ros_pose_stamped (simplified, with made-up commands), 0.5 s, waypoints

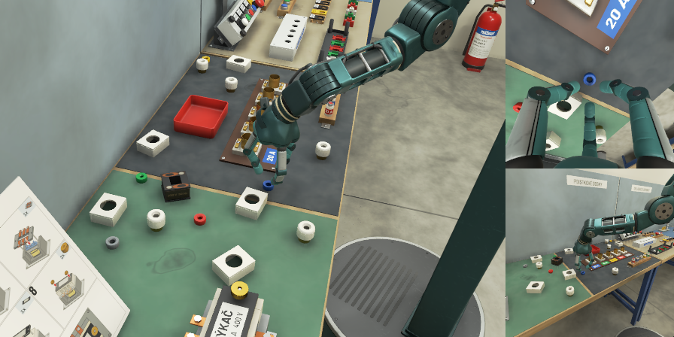R 305 390 55, 0 0 -100, -93 -37 0, 37, tips 0 -27 153, 23 13 153, -23 13 153. Base. Camera -130 1139 749, 42 -66 -62, -80 -59 8
pose: {position: {x: 0.3050, y: 0.3899, z: 0.0553}, orientation: {x: 0.828, y: -0.560, z: -0.002, w: 0.000}}
gripper: {position: 0.0368}
thumb: {thumb_x: 0.0000, thumb_y: -0.0268, thumb_z: 0.1526}
index: {index_x: 0.0230, index_y: 0.0133, index_z: 0.1527}
middle: {middle_x: -0.0231, middle_y: 0.0133, middle_z: 0.1527}
base: {forward: 0.0000, left: 0.0000, turn_left: 0.000}

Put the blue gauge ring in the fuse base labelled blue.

pose: {position: {x: 0.3102, y: 0.3854, z: 0.0461}, orientation: {x: 0.833, y: -0.553, z: -0.002, w: 0.000}}
gripper: {position: 0.0373}
index: {index_x: 0.0231, index_y: 0.0138, index_z: 0.1531}
middle: {middle_x: -0.0232, middle_y: 0.0138, middle_z: 0.1531}
